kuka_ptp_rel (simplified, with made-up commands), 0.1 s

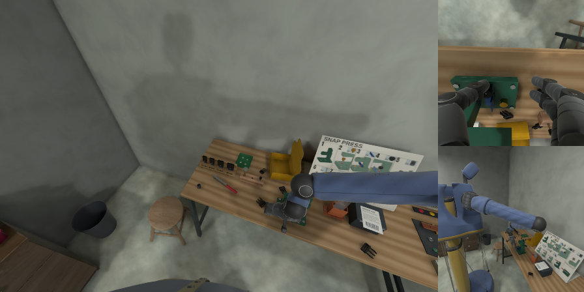R joints 74 45 -114 127 -65 -50 88, 545 -216 42, 33 -4 -94, 19 98 2, 83, tips 0 -55 176, 15 50 178, -15 50 178. Torso joints 864. Base. Camera 133 7 883, 70 15 -70, 20 -98 -1

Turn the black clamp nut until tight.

PTP_REL {A1 -0.01, A2 -0.34, A3 0.14, A4 -0.25, A5 -0.19, A6 0.15, A7 0.21}
GRIP(70.2)
